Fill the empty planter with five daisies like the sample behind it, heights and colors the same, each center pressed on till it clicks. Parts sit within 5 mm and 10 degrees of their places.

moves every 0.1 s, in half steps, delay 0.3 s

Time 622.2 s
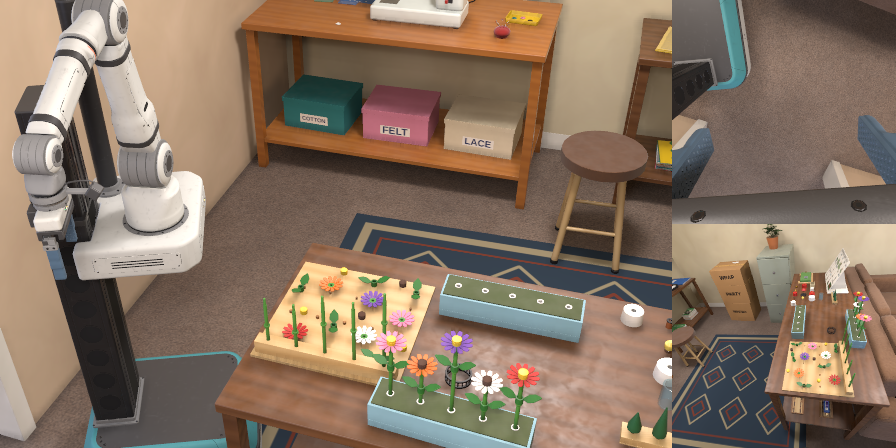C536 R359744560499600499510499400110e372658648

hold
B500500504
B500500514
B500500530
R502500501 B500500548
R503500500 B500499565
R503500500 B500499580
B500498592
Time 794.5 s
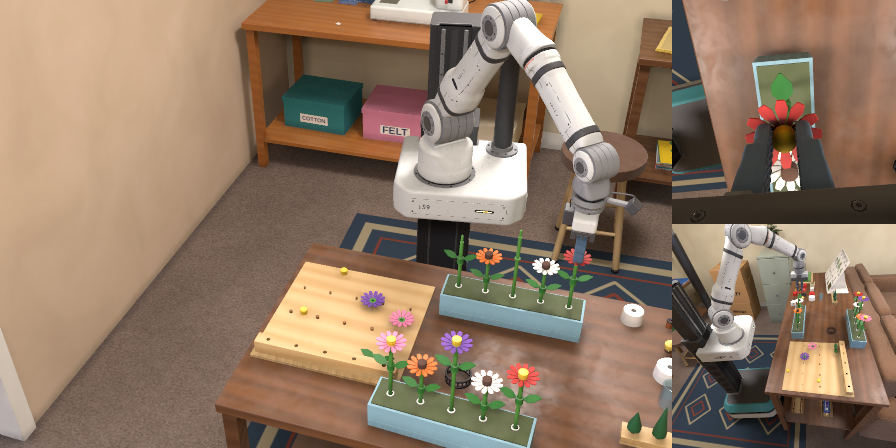C536 R617772587500600500467500405017e585673664

hold
hold
R499482502
R494464498500500500540
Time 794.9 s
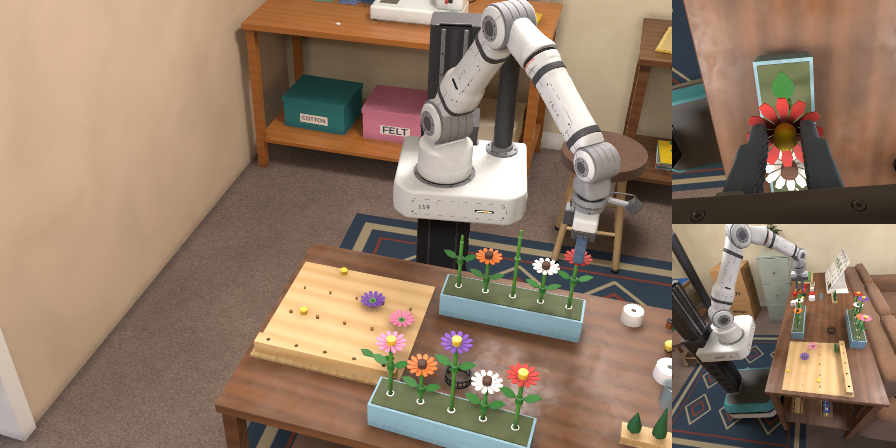C536 R617772587500600500467500405024e585673663

R469464488498500499540
R439484478500500500540
R415512470500500500540
R406534465500500500532
R399546468
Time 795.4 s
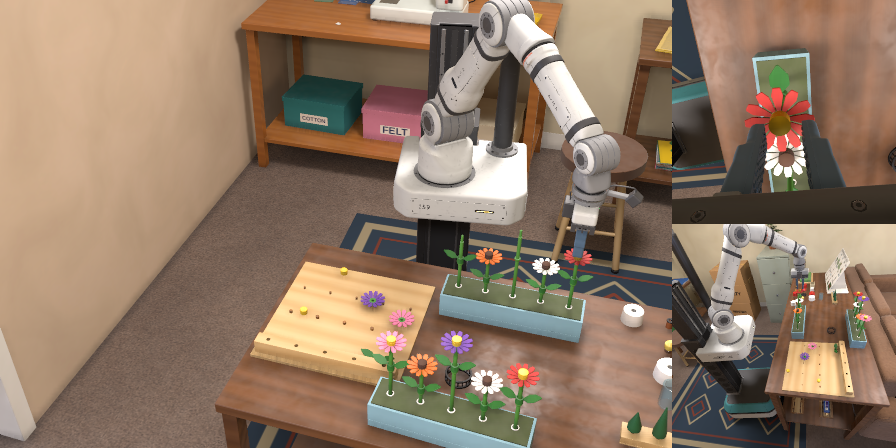C536 R613766586500600500467500405035e581671665

R397548469
R397550477
R398550485
R396550491
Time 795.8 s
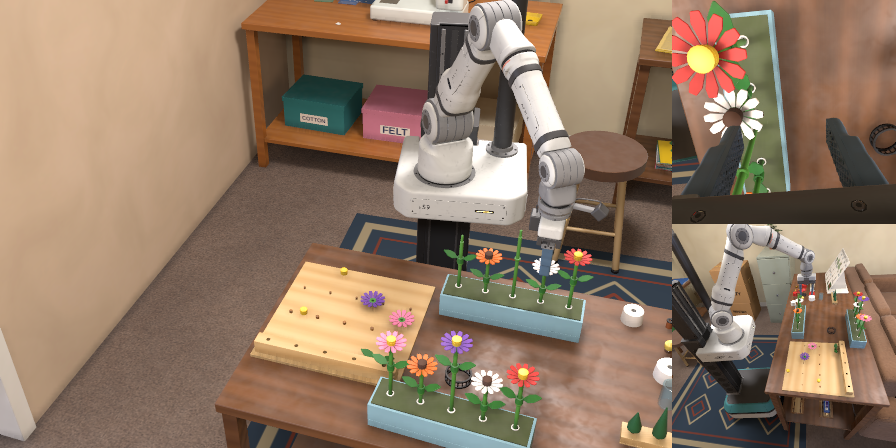C536 R593773579500600500467500405071e574674659

R396550498500498500500
R396550508
R398550518
R400548529
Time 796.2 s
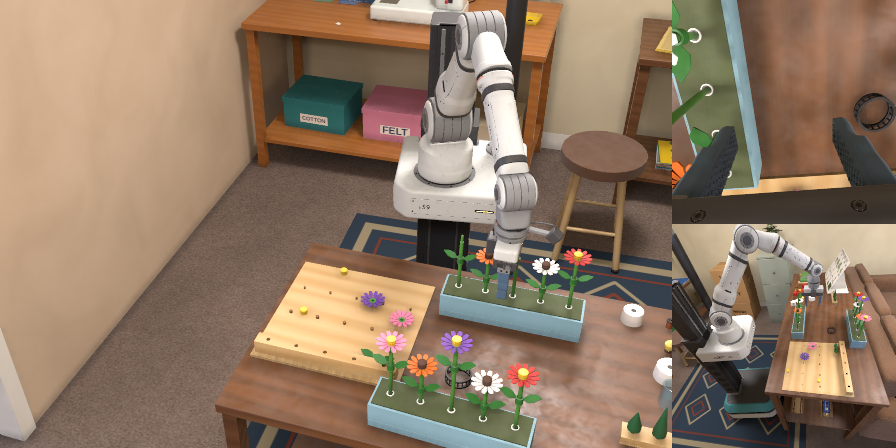C536 R572783577500600500468500405072e565676654

R404548537
R404548543
R406548547
R412550546
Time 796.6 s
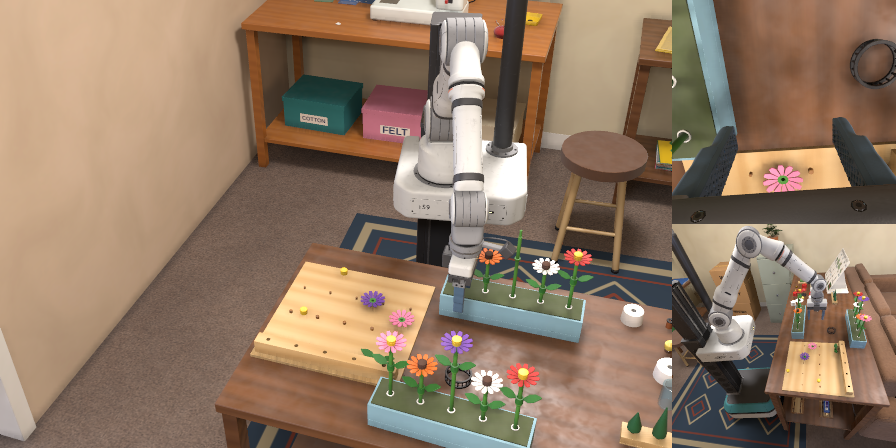C536 R551794581500600500468500405072e556678653

R421552540
R444546527499498502500
R467536517
R486524509
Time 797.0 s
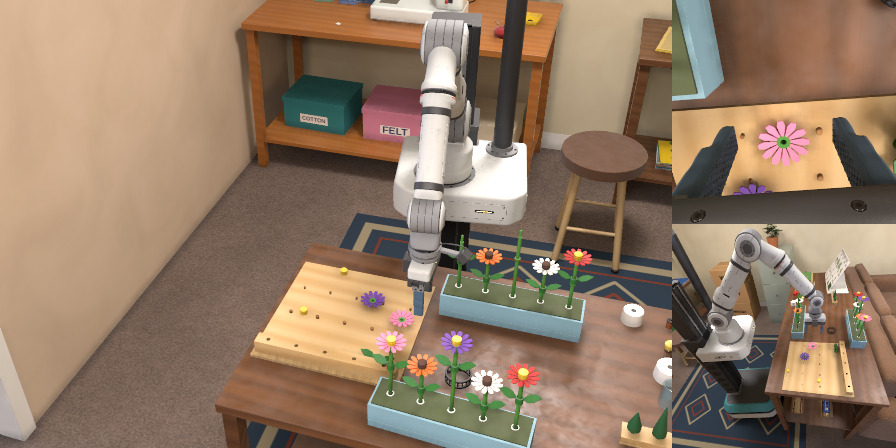C536 R530806591500600500468500405072e546679652

R495516504
R497508500
hold
hold
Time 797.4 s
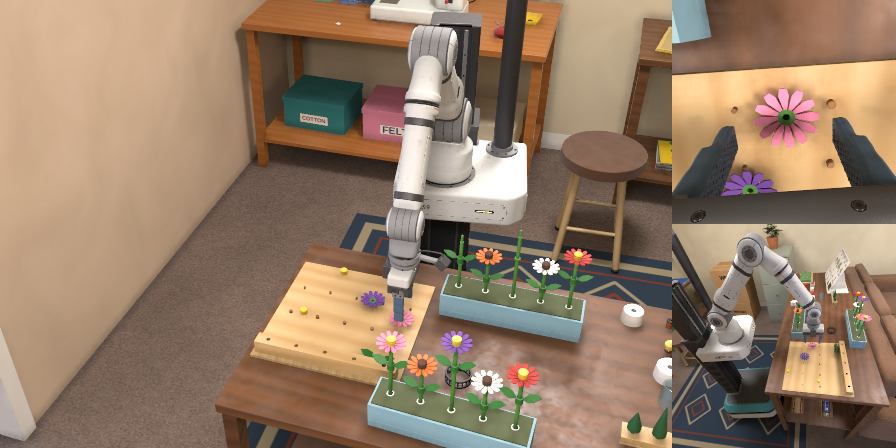C536 R526811594500600500469500405072e543682650

hold
R501514498
R502526497500498500500
R502536497500496500500
R501534498500496500500
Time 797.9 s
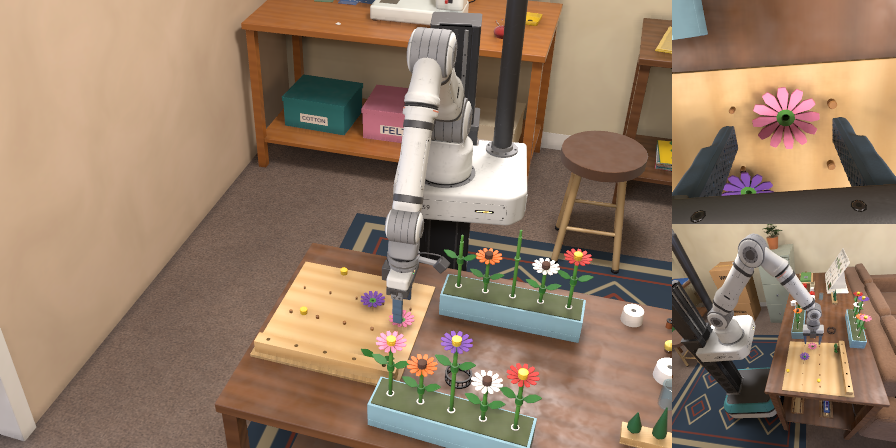C536 R525812594500600500469500405072e543682649

R500526500
R500514500
R500506500
hold
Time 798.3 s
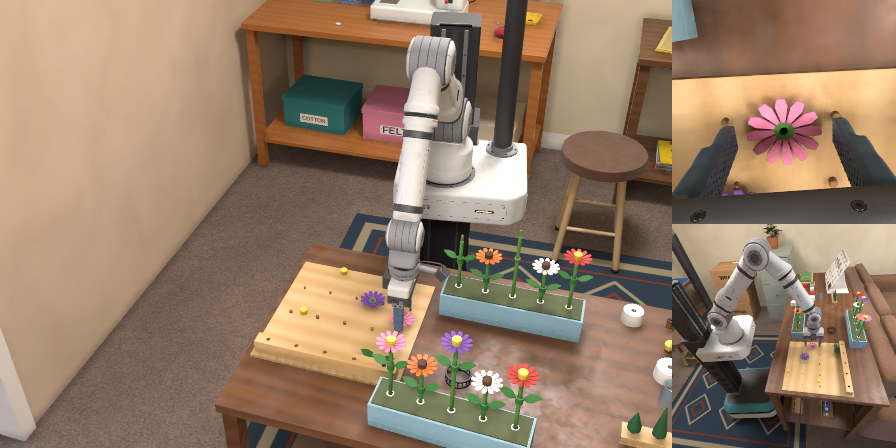C536 R526819593500600500471500404072e542686646

hold
R502504501501500498485
hold
hold
R500504503
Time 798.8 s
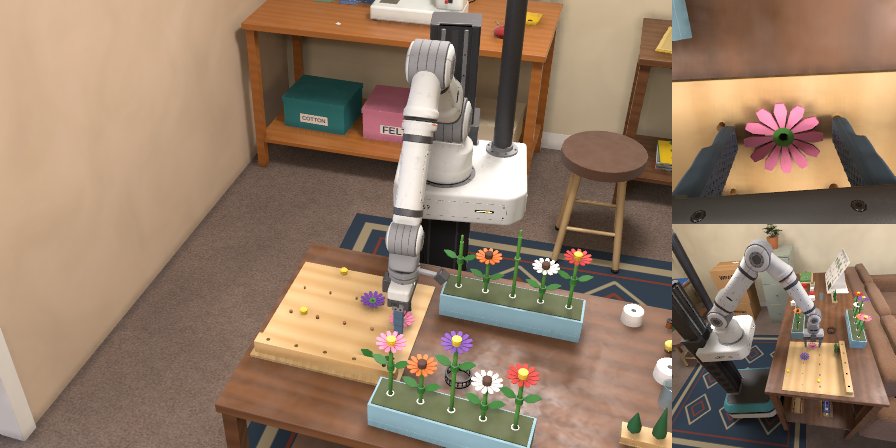C536 R526820593500600499471499404072e542686645

hold
R500504503502500501497
hold
hold
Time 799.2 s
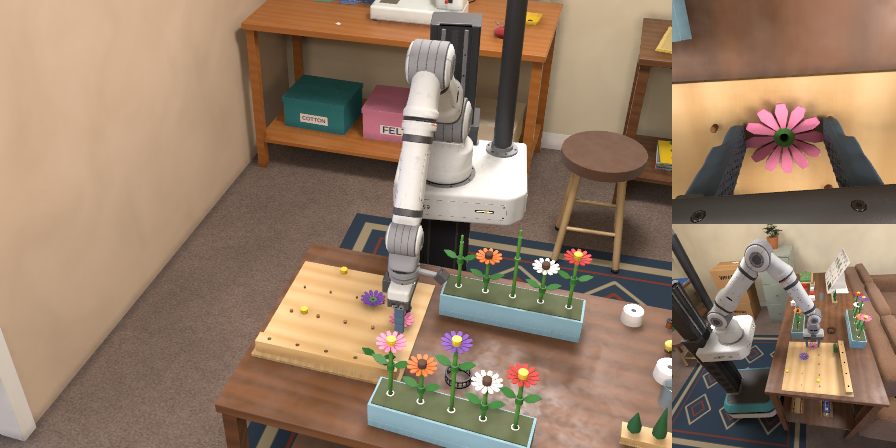C536 R526820593500600499471499404058e542686645

hold
hold
R500486503
R503464502
R515432504
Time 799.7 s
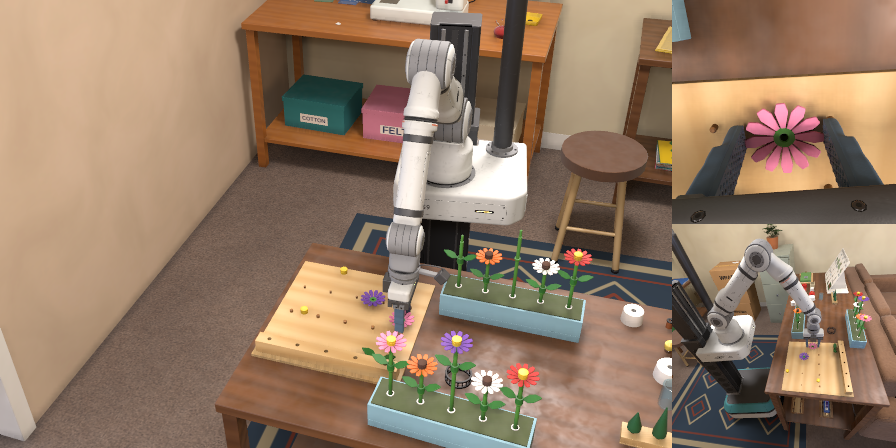C536 R526820593499600499471499404058e542686645

R528414506
R538406509
R543406510501502498500
R548406509
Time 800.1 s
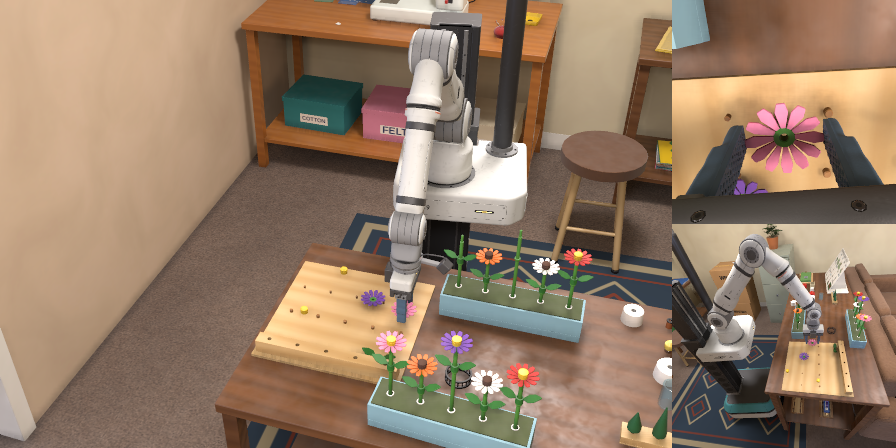C536 R529808594499600500471500404058e545679652

R550408510500504500500
R551410512
R550410510
R551410509501502498500
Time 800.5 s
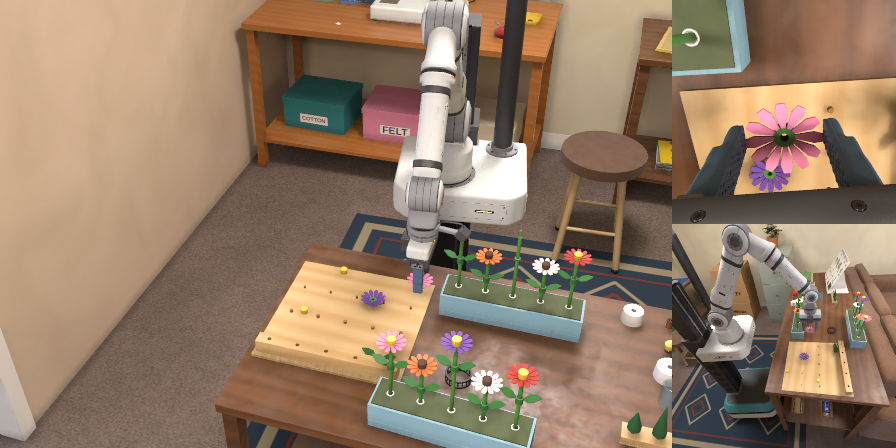C536 R538788596500600500470500405058e552670665

R550412510
R546424510501504498500
R538440509
R529462505
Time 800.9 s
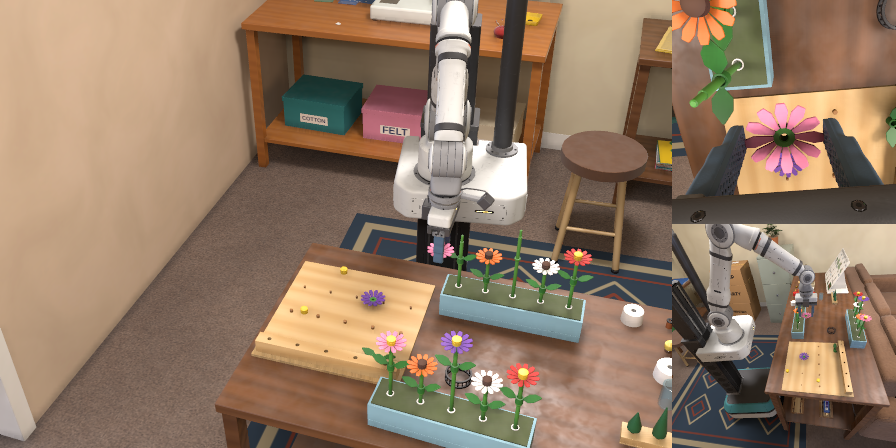C536 R549769598500600500468500405058e558663677

R522480504
R513498503500502500500
R506508502
hold
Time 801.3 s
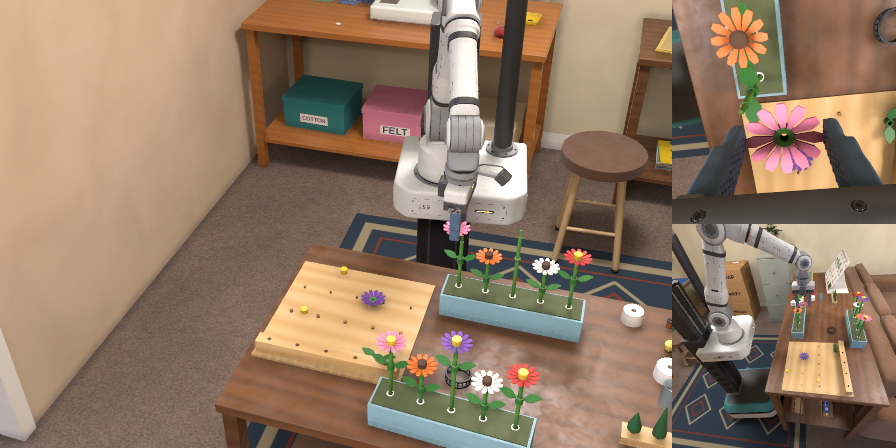C536 R555760599500600500467500406058e560661682

hold
hold
R507504518
R512512534
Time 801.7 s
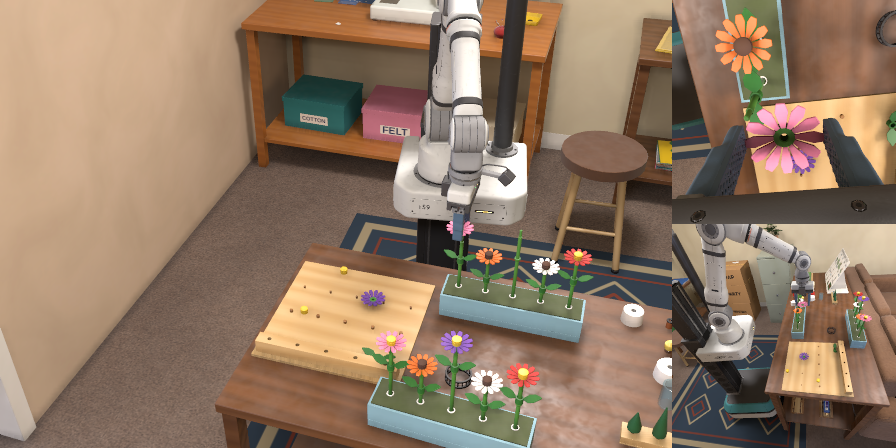C536 R556761600500600500466500406058e561661682

R514522544
R514530538
R507532523
R503528510
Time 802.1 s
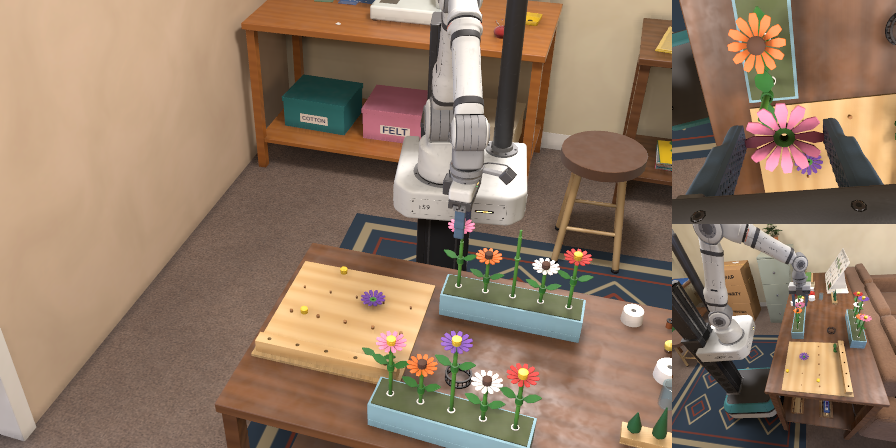C536 R558764606500600500466500406058e561660686

R499526502
R500526500
R500524500
R500520500
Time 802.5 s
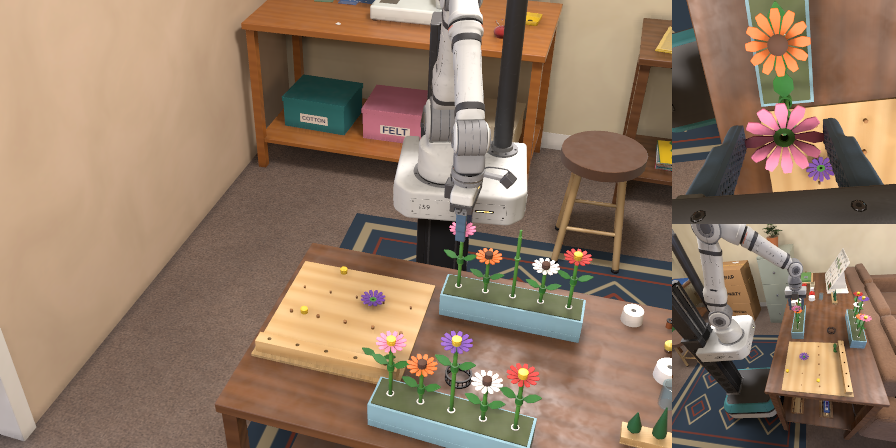C536 R559770608500600500466500406058e561660685

R500512500
hold
hold
R500500500500500500510
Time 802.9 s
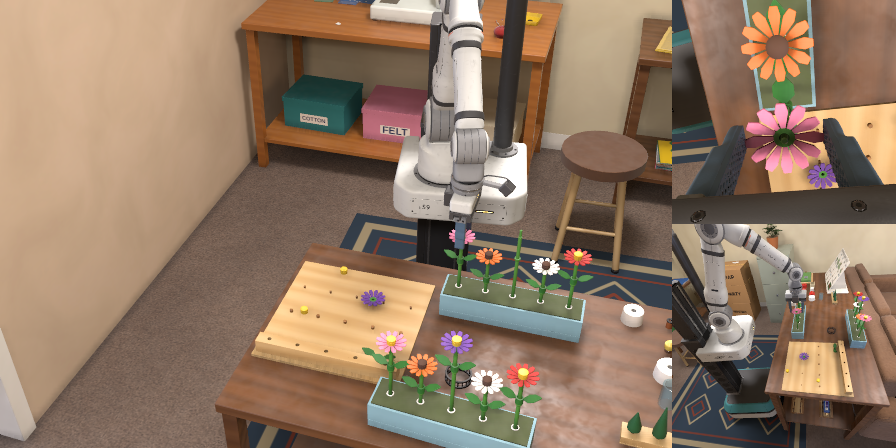C536 R559774608500600500466500406058e561661683

hold
hold
hold
hold
hold
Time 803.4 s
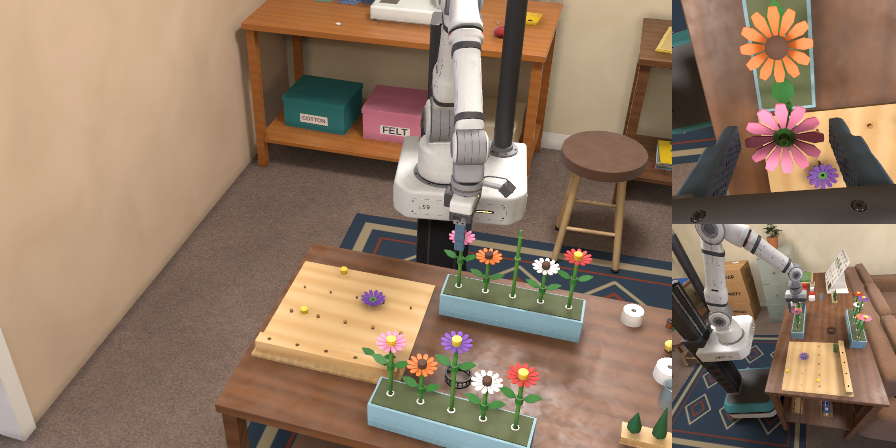C536 R559774608500600500466500406068e561661683

R499482502
R492466504500500500463
R468468516
R440488529
R418512538
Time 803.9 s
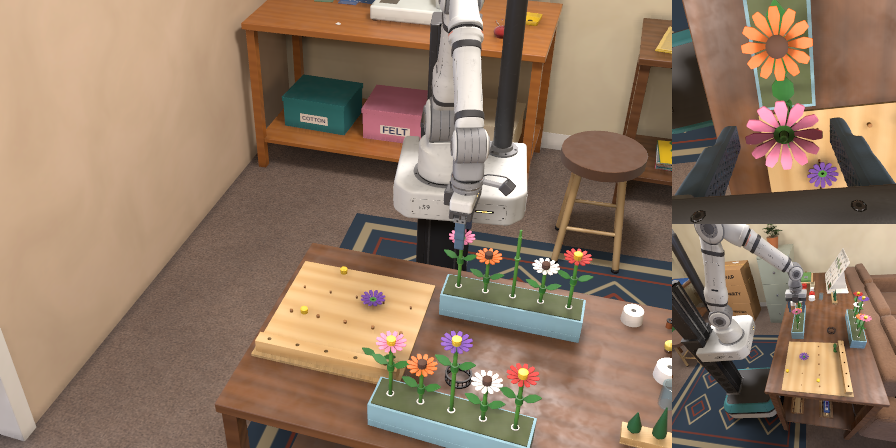C536 R558770608500600500466500406068e561660685

R410530542
R409538544
R408542545
R408542545
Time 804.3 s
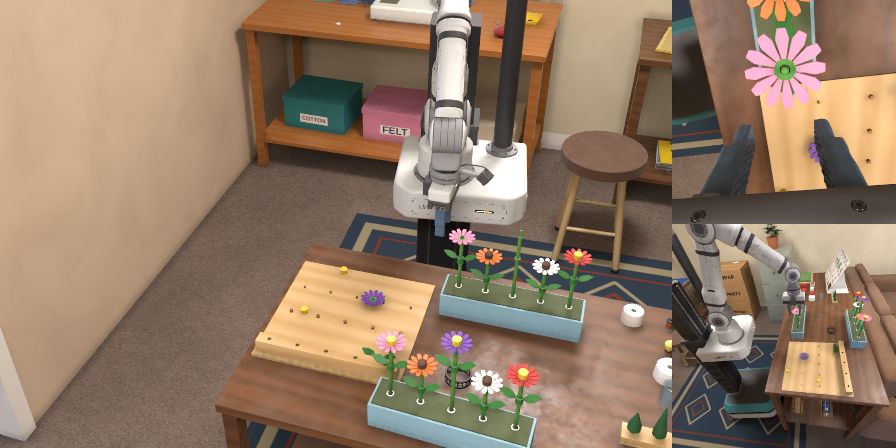C536 R544771616500600500466500406036e557659690

R409542544
R407542542
R408542545
R409544544
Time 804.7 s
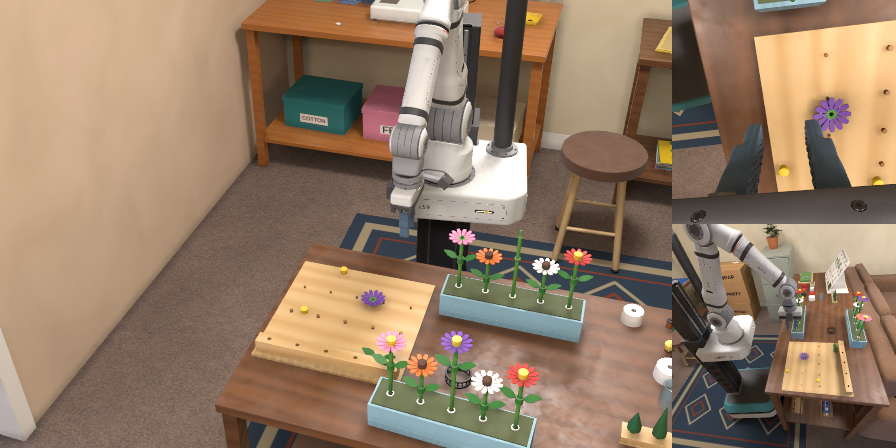C536 R525780625500600500466500406031e551660689

R413550542499498502500
R418562538
R426570534
R442578526502500501500
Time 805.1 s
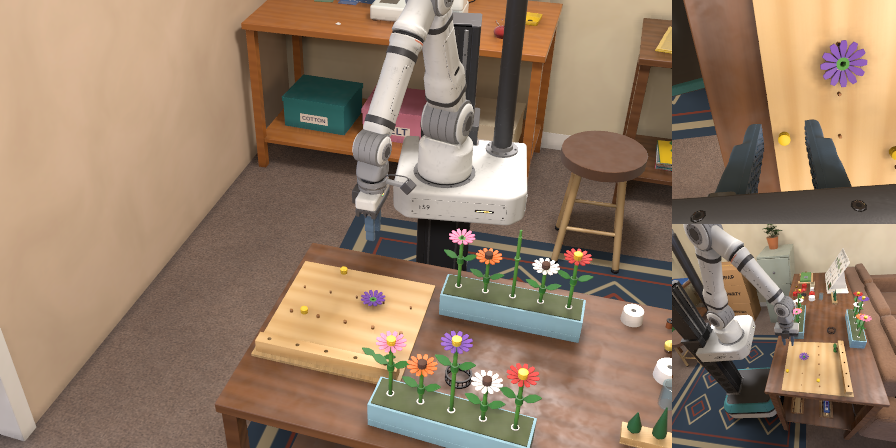C536 R506789634500600500467500406031e542663685

R460580520
R479566511
R491546506
R497526500
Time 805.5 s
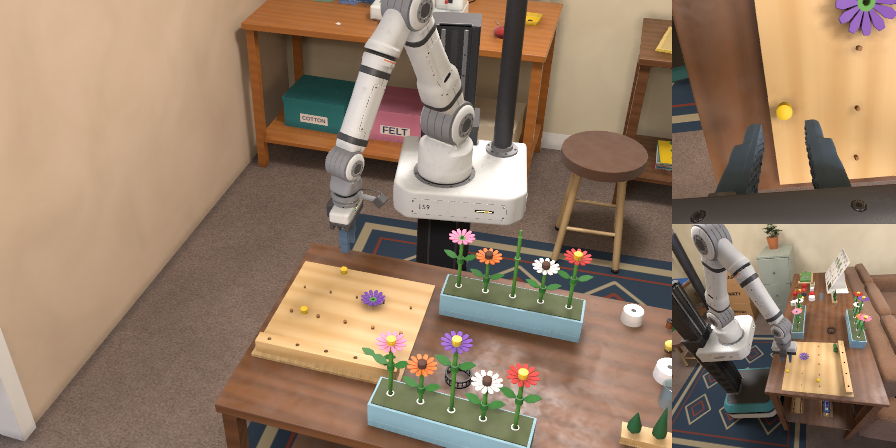C536 R494805640500600500467500406031e529669678

R500516500
R500508500
hold
hold
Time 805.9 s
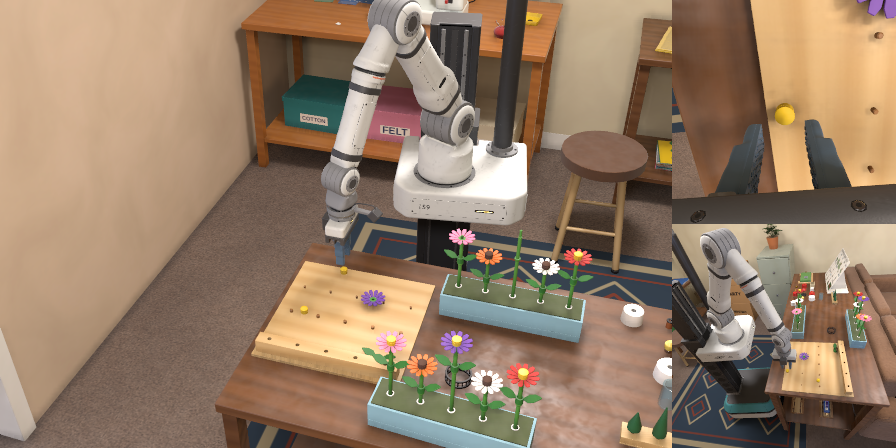C536 R492811640500600500467500406031e524673674

R501514498
R504528498
R504538498
R503538500
R500528500
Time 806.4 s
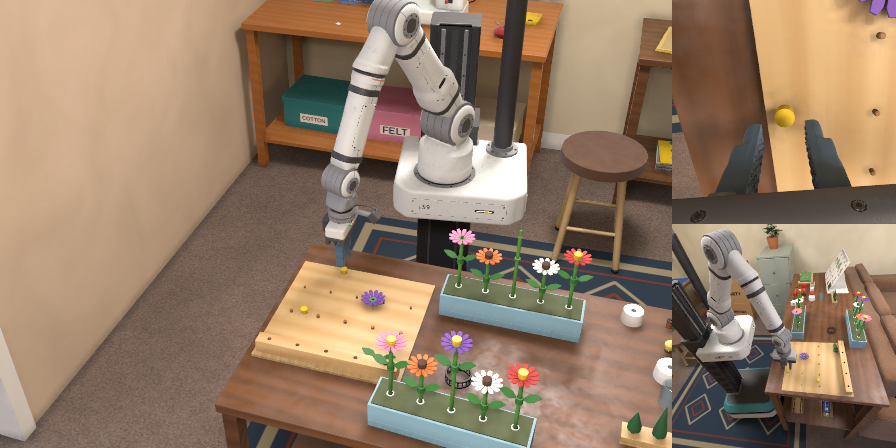C536 R493815640500600500467500406031e523674672

R500516500
R500506500
hold
hold
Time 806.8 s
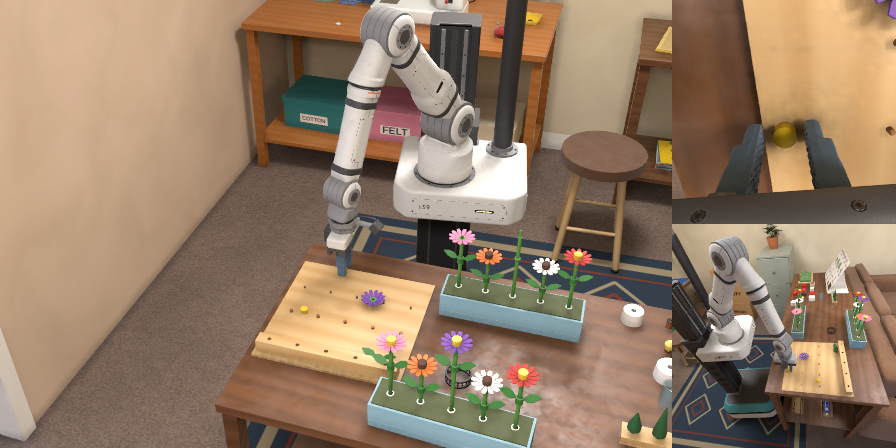C536 R493820640500600500467500406031e520678668

R500500500500500500477
hold
R500502500
hold
hold
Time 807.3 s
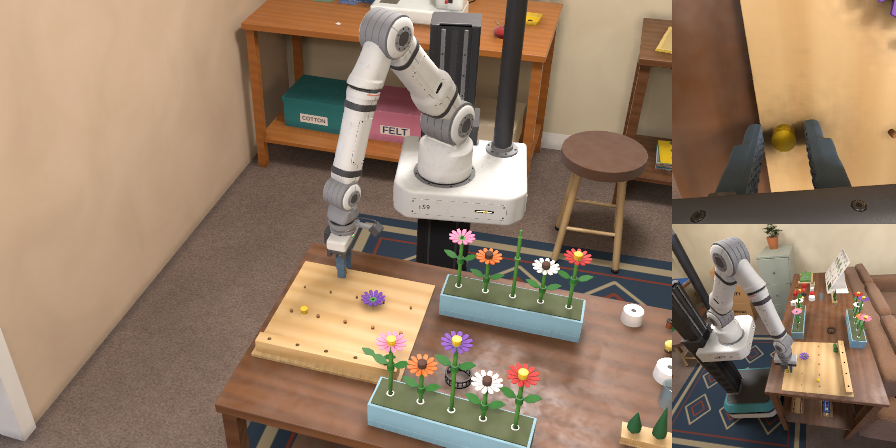C536 R493821640500600500467500406031e520678668

hold
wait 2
R502480501
R507458498
R527434488
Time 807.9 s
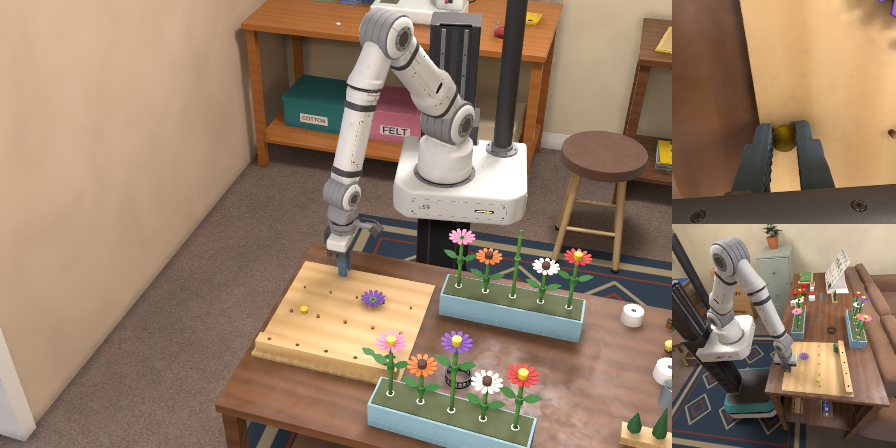C536 R493821640500600500467500406017e520678668

R548424476
R566424467
R575428464
R579434462
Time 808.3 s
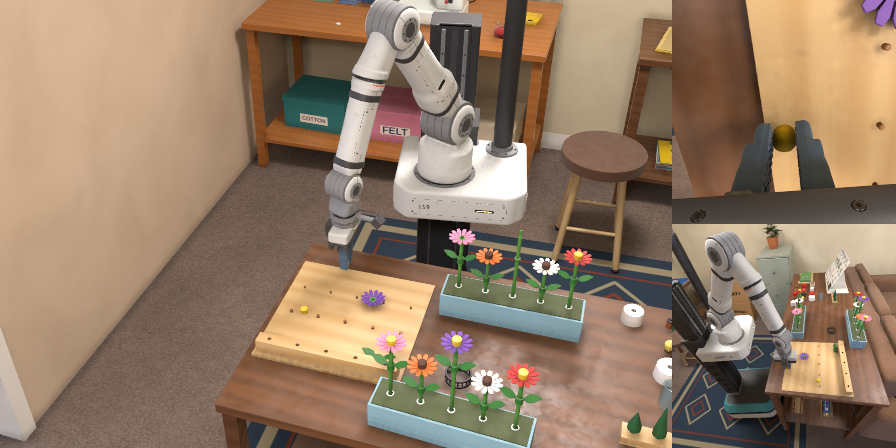C536 R497811638500600500467500406017e529671674

R582436462
R580436461
R580436461
R580436461
